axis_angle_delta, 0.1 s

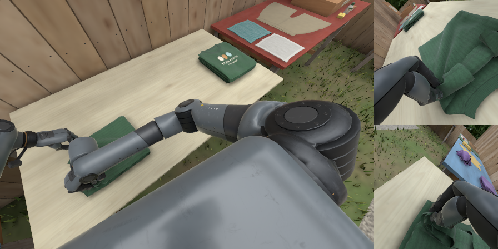R 349 280 850, 0 0 -100, -16 99 0, 0, tips 14 38 123, 24 51 125, 6 53 125, -13 47 121. L 561 319 850, 0 0 -100, -15 99 0, 1, tips 16 -34 124, 24 -51 125, 6 -52 126, -13 -47 121. Base. Camera 107 -32 1450, 42 -24 -87, -50 -87 0

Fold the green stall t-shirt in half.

right position: 0.0 0.2 -0.2; rotation: 0.76 -0.58 -0.28 0.2; thumb: 0.7 3.4 -1.7; index: -0.2 -2.1 -1.0; middle: 0.0 -1.1 -0.5; ring: -0.1 0.0 0.0
left position: 0.0 0.2 -0.2; gripper: 0.0; thumb: 0.6 -3.6 -1.7; index: -0.2 2.2 -1.1; middle: 0.0 1.3 -0.7; ring: 0.0 0.0 0.0
base: 0.0 0.0 0.0
